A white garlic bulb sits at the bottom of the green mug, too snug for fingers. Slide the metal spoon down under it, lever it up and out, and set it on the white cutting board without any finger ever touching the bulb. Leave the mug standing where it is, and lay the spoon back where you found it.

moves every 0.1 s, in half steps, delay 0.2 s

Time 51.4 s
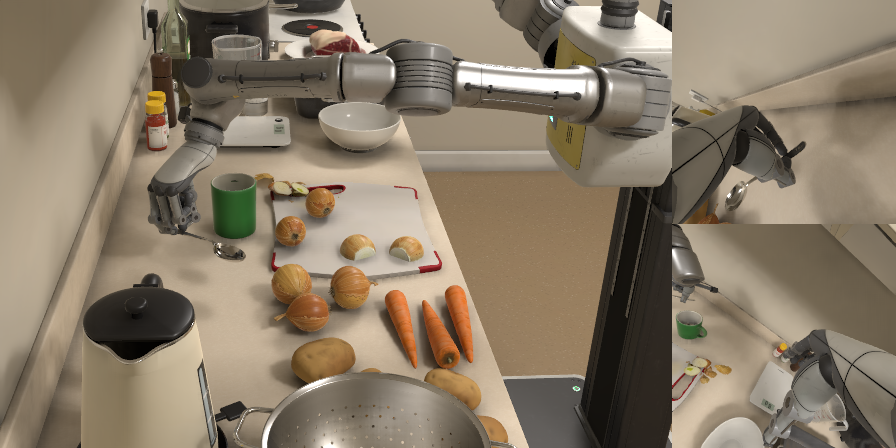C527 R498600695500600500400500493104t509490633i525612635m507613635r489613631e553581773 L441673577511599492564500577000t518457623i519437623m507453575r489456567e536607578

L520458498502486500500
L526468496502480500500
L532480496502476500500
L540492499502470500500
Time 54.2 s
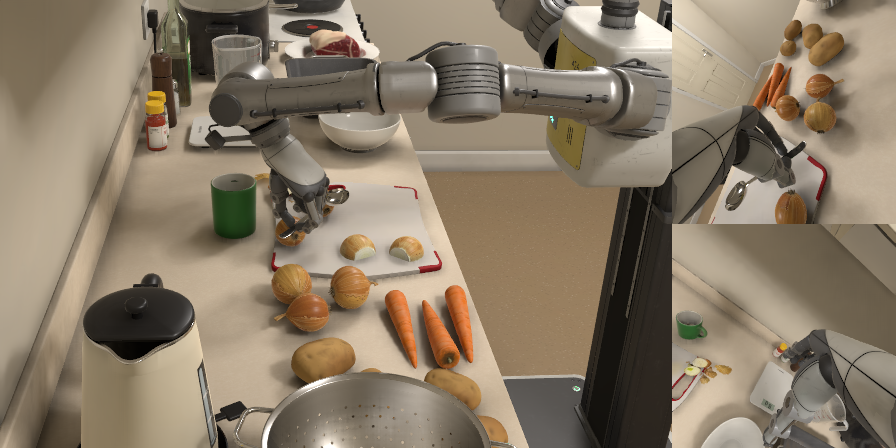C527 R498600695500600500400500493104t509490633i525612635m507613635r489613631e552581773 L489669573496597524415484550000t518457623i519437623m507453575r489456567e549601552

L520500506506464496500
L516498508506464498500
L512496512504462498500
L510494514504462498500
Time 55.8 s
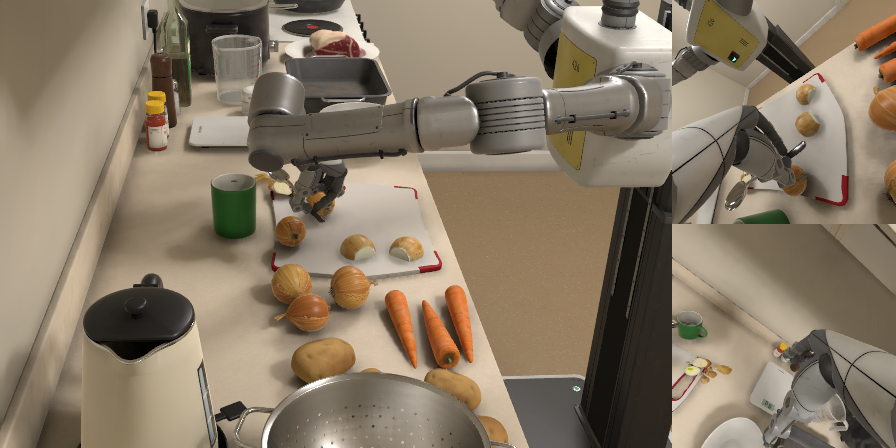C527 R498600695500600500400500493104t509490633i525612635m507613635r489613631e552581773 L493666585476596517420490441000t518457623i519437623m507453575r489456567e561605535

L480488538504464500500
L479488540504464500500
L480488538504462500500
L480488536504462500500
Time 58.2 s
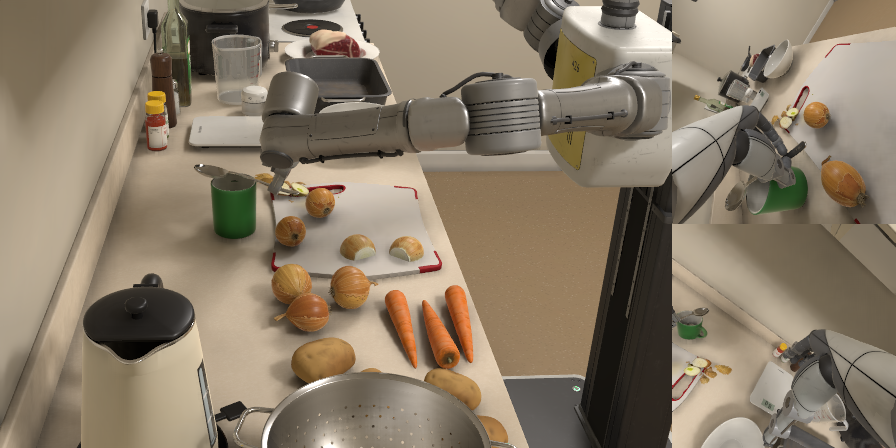C527 R498600695500600500400500493104t509490633i525612635m507613635r489613631e552581773 L479667606471595505487501401000t518457623i519437623m507453575r489456567e560606536

Lt500499500i500501500
Lt500501500i500499500
hold
Lt500502500i500498500
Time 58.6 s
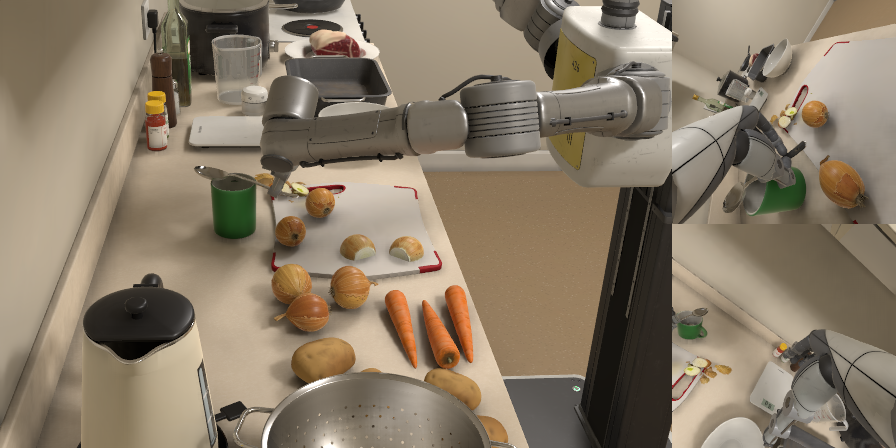C527 R498600695500600500400500493104t509490633i525612635m507613635r489613631e552581773 L478669606471595505487501401000t518457623i519437623m507453575r489456567e560607536

hold
Lt500503500i500496500
Lt499508500i499493500m500500501r500500501
Lt498511500i498491500m500500503r500501503
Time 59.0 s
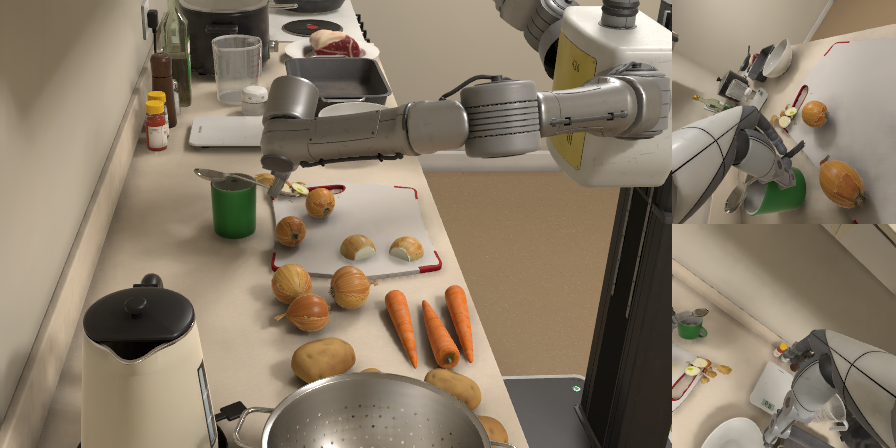C527 R498600695500600500400500493104t509490633i525612635m507613635r489613631e552581773 L478669606471595505487501401000t518459623i519435624m507453575r489456567e560607536

L504498500t499510499i499493500m500500504
Li499497500r500500503
Li500501500r500500502
L502498500t500501500m499500501
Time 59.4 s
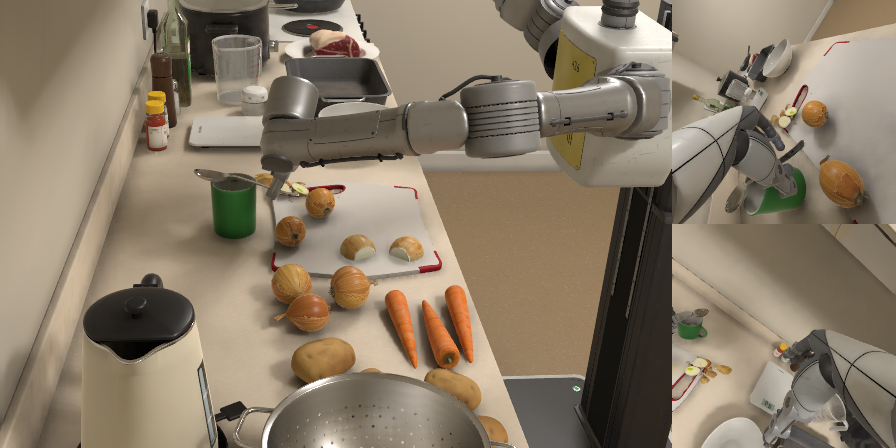C527 R498600695500600500400500493104t509490633i525612635m507613635r489613631e552581773 L479669606471595505487501401013t516469623i517426624m507453578r489457569e560607536

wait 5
Lt500502500i500498500
L502494500t499505500i499495500
L502490500t499509500i499491500
L502484502t498511503i499490503
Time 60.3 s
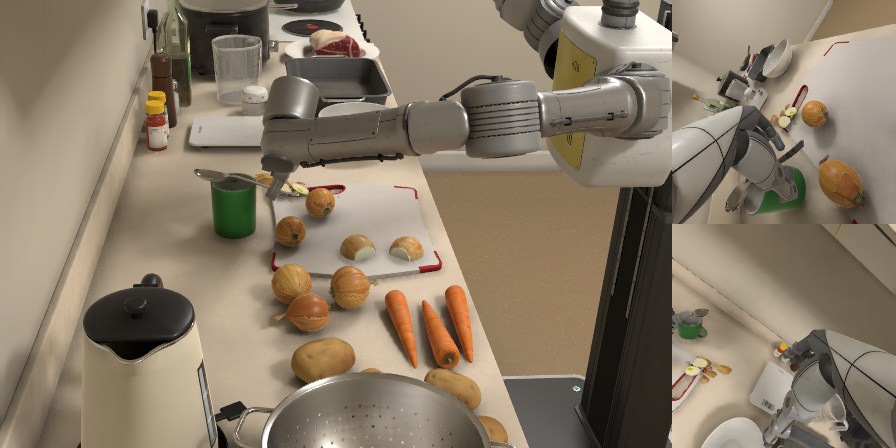C527 R498600695500600500400500493104t509490633i525612635m507613635r489613631e552581773 L479669606471595505487501401016t516472622i518427624m506453580r489457571e560607536

L502478502t497513507i499489506e498488506
L502468500t497513509i500491508e500482506
L504460500t497510508i500491508
L504462500t498508505i500490506
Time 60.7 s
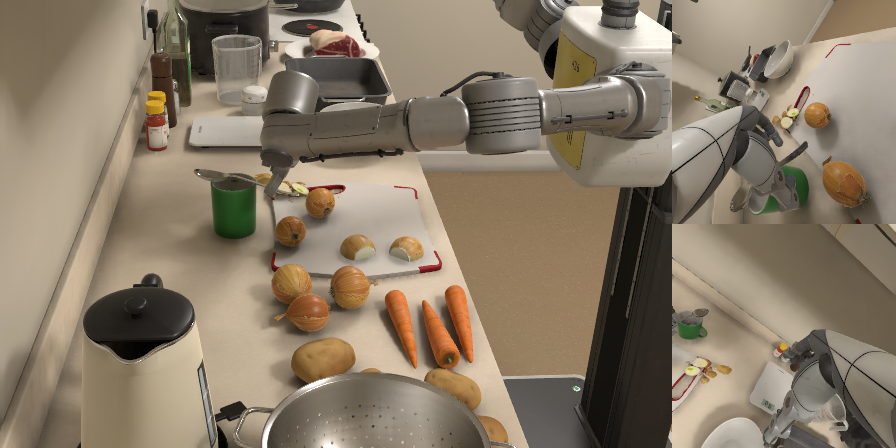C527 R498600695500600500400500493104t509490633i525612635m507613635r489613631e552581773 L478667606470595505487501401030t514482624i516417626m506453580r489457571e560605536

L502470500t498509502i500490503
L502484500t498510501i500489501
Lt498511500i500489500
Lt498510499i500490498
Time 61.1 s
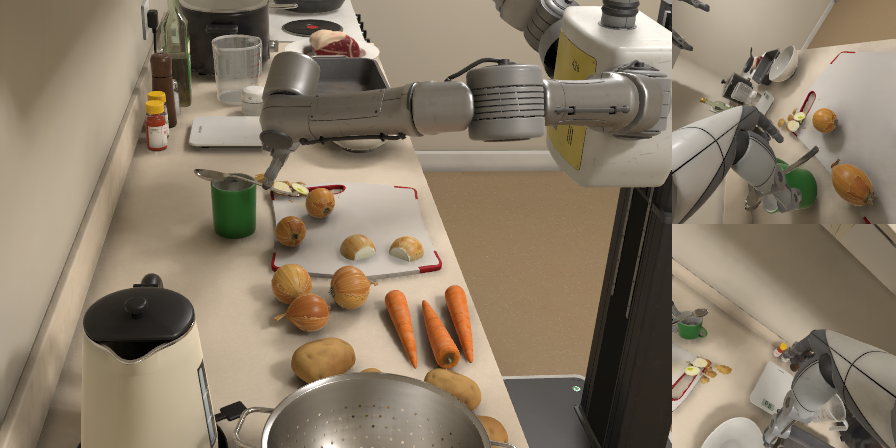C527 R498600695500600500400500493104t509490633i525612635m507613635r489613631e552581773 L479659606470595505487501401053t511496634i516401636m506453580r489457571e561601537

hold
hold
hold
Li501496499m500500501
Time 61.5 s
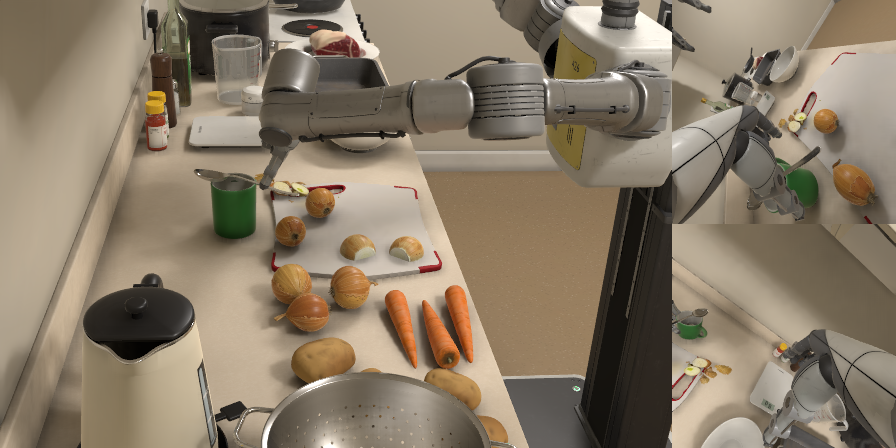C527 R498600695500600500400500493104t509490633i525612635m507613635r489613631e552581773 L479658606471595505487501401070t509509633i516392635m506453580r489457571e561601537

Li503495499m500499512r500501505
Li506496499m499488534r499498528
Li507498500m499457550r498477552
Li506499500m500443542r498438552
Li503500500m501453519r500439531
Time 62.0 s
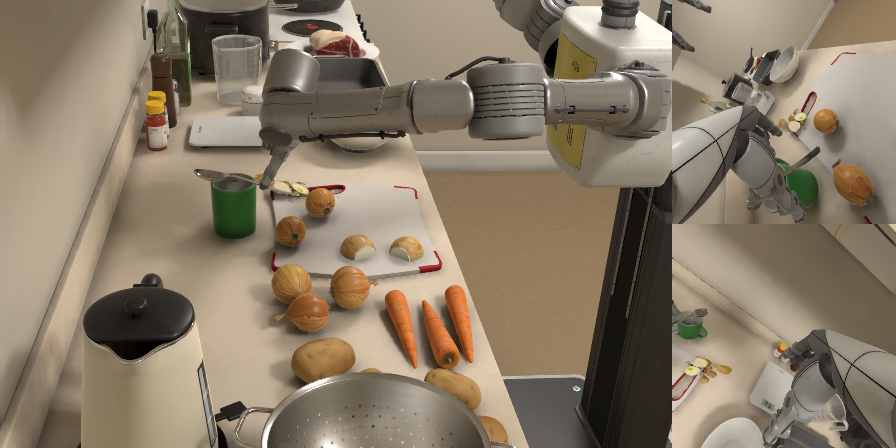C527 R498600695500600500400500493104t509490633i525612635m507613635r489613631e552581773 L479658606471595505487501401073t509510633i518388635m506453587r489458575e561601537

Lm501476502r501454507
Lm501487499
Lr501491499
Lt501496501i500498500m500505501r500502500
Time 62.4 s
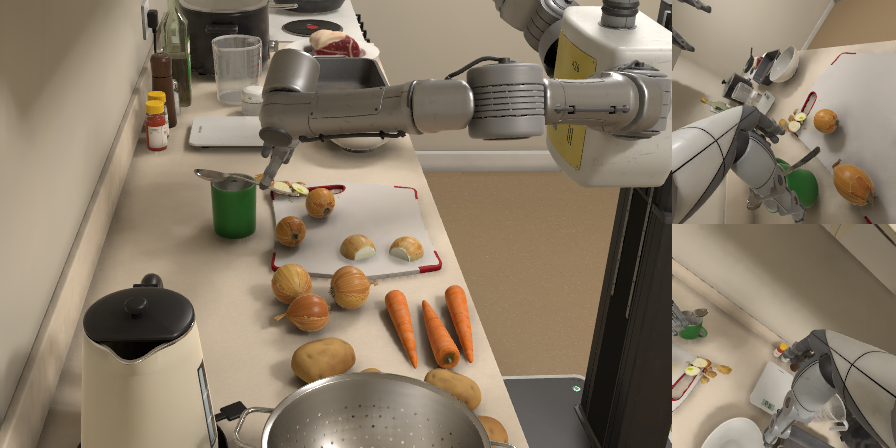C527 R498600695500600500400500493104t509490633i525612635m507613635r489613631e552581773 L479658606471595505487501401101t509510633i525391636m506395635r488395632e561601537

L504498502496502502500t501492500i500501499m500512500r500507500
L504498502492504506500t502490500i500505499m500512500r500511500
L508498502486508508500t502489500i500509500m500510500r500511500
L510498502480512510500t502490500i500510500m500509500r500511500
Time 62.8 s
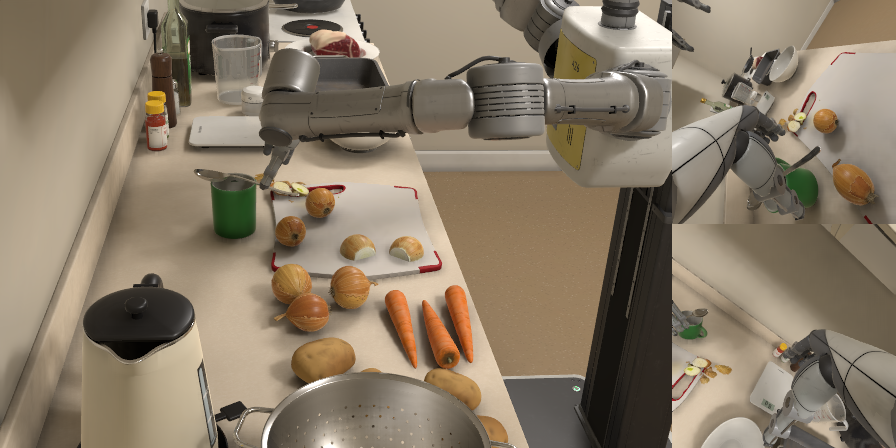C527 R498600695500600500400500493104t509490633i525612635m507613635r489613631e552581773 L479658606470595504487500401096t509506634i524391636m506396635r488392632e561601537

L512498504474516514500t502489500i500510500m500511500r500511500
L514500504470516516500t502489500i500511500m500511500r500511500
L516498504470516516500t502489500i501511500m500511500r500511500
L516500506468514516500t502489501i501511500m500511500r500511500
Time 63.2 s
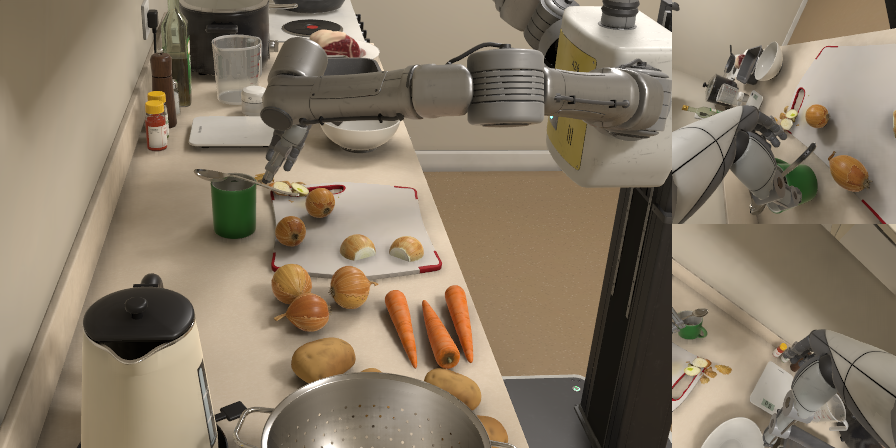C527 R498600695500600500400500493104t509490633i525612635m507613635r489613631e552581773 L480658606463593494479485403070t512493634i524403636m506408635r489406632e561596539

L514502506468512518500t502490501i500511500m500511500r500511500
L514502506470510520500t501491500i500511500m500511500r500511500
L514502506470506520500t501491500i500511500m500505500r500511500
L514504508468502520500t501491500m500505500r500506500
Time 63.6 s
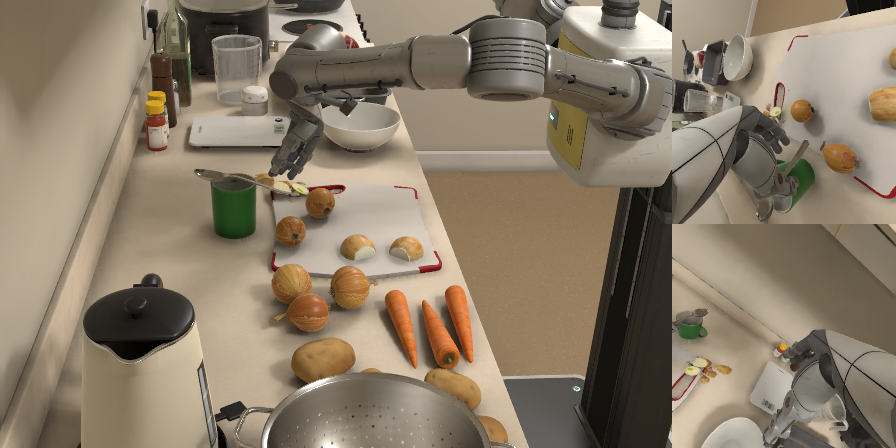C527 R498600695500600500400500493104t509490633i525612635m507613635r489613631e552581773 L482659606450583477473460413043t514479634i525417636m506422635r489420632e561587543

L512508510468496518500t500497500i500506500m500503500r500504500
L510508510470490518500t501497500i500504500e483450568
L508508512472484516500t500497499e479452580
L506508514474480514500t501491498i499505499m500502499
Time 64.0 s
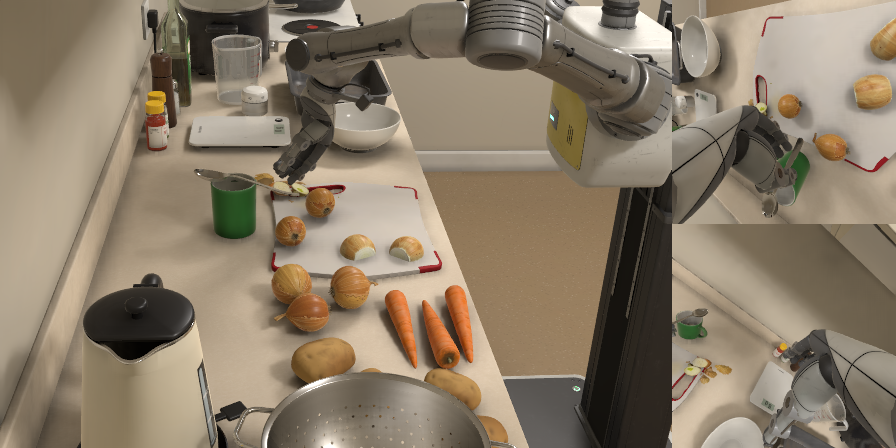C527 R498600695500600500400500493104t509490633i525612635m507613635r489613631e552581773 L483660607438568460479437425024t515470634i525428636m506430635r489430632e560578551

L504510514474476510500t500499500i500501500m500501500
L502512514476472508500t500497499i500503499m500502499
L500512514478470506500t499503501i500498500m500499500
L498512514480468504500
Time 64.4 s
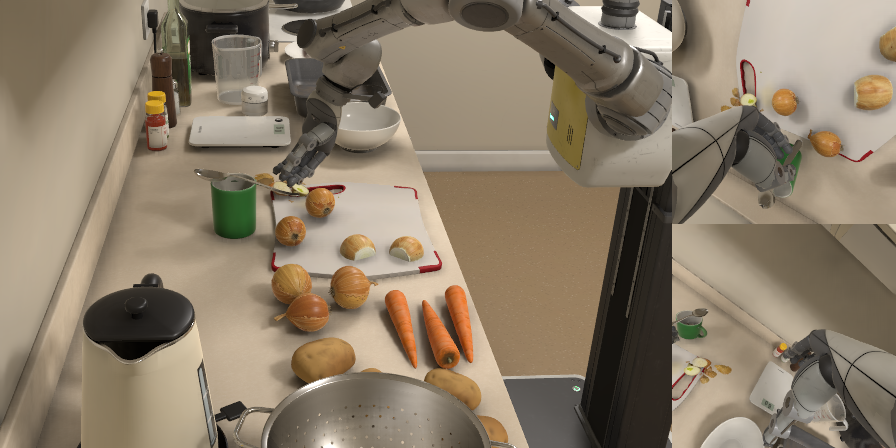C527 R498600695500600500400500493104t509490633i525612635m507613635r489613631e552581773 L484661608439551439496422438015t516464633i525433635m506432635r489431632e556568569

L498512514482466502500m500499501
L498512512482466500500
L496510512482466496500
L494510512482466494500
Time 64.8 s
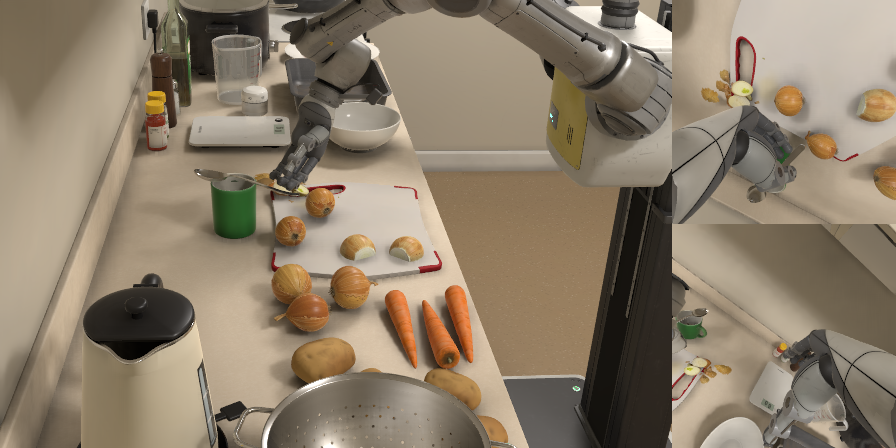C527 R498600696500600500400500493104t509490633i525612635m507613635r489613631e552581773 L484664610455539420511413452019t516467634i525431635m506431635r489431632e549569587

L494512510484468494500
L494512508484468494500
L496510508486470496500
L496508506488476496500e476560530
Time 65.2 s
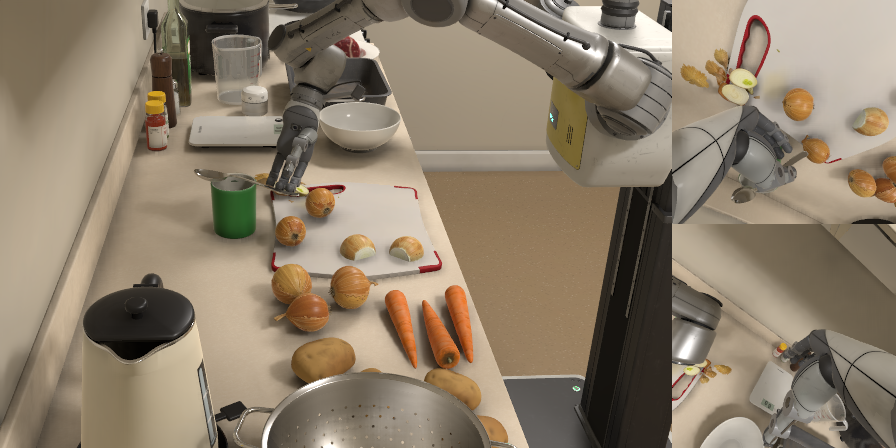C527 R498600696500600500400500493104t509490633i525612635m507613635r489613631e552581773 L483666613478528407518407468019t516467634i525431635m506431636r489431632e543577601

L498506504492484496500
L500504500494490498500
hold
hold
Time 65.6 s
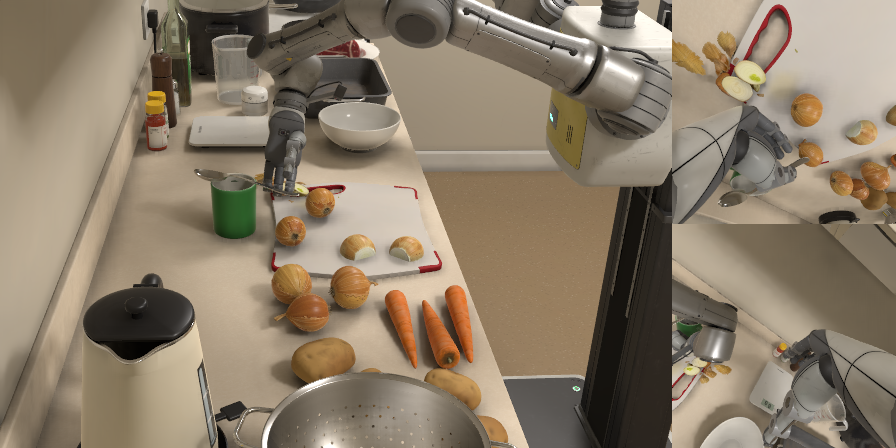C527 R498600696500600500400500493104t509490633i525612635m507613635r489613631e552581773 L482668614497521402519404479019t516467634i525431635m506431636r489431632e538588608

hold
hold
L502498498
hold
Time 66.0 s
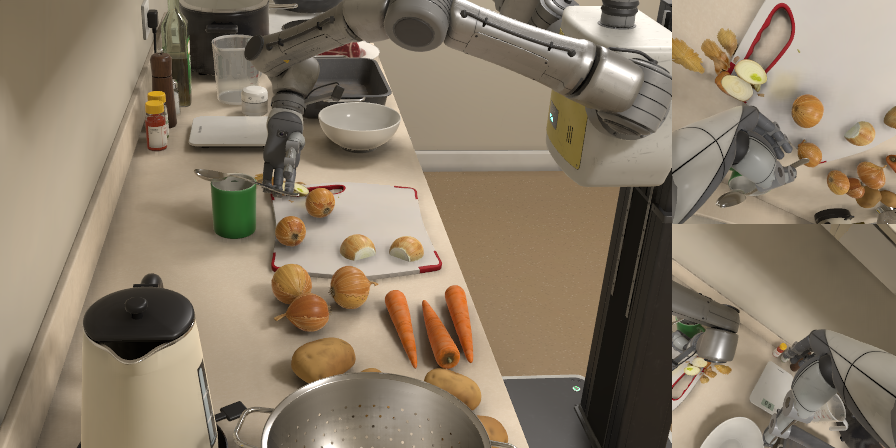C527 R498600696500600500400500493104t509490633i525612635m507613635r489613631e552581773 L482668614499519402519404481019t516467634i525431635m506431636r489431632e538589610

L502498498
L502498496
hold
L502500496
hold
Li500499500m500501500r500501500
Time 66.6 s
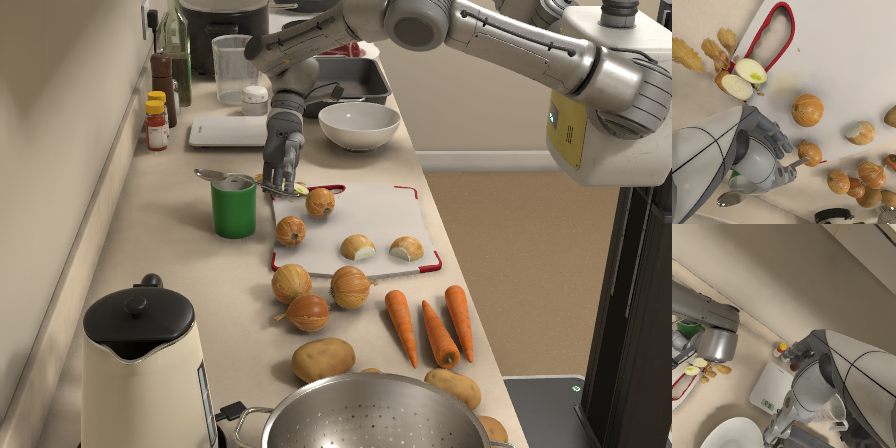C527 R498600696500600500400500493104t509490633i525612635m507613635r489613631e552581773 L482668614499519402519404481019t516467634i525431635m506431636r489431632e538589610

L500498496t500498500i500502500m500502500r500502500
L498500490500498500500t500495499m500502499
L496502484t500499500i500501500m500501500
L494502480502500502500t500499500m500501500
L496502478502500502500t500495498i500503499m500502499
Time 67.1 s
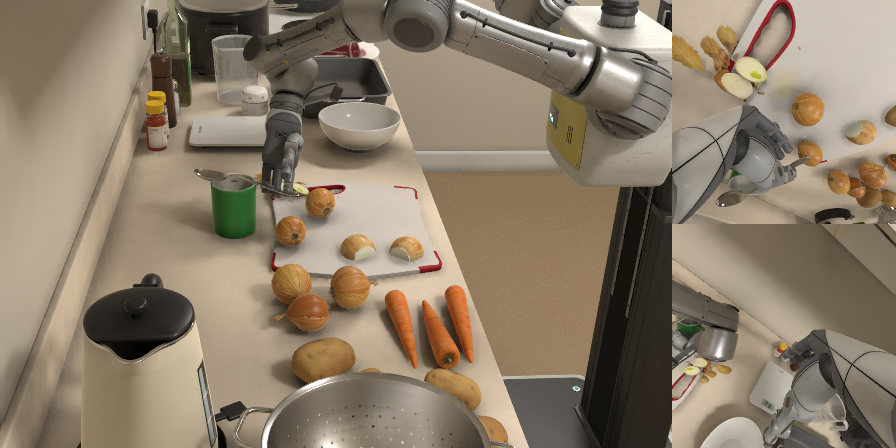C527 R498600696500600500400500493104t509490633i525612635m507613635r489613631e552581773 L482668613500519402519404481016t516465634i525432635m506433635r489432632e538589609

L500502480t500501500i500501500m501500500
L502502484m500499500
L502500486
hold
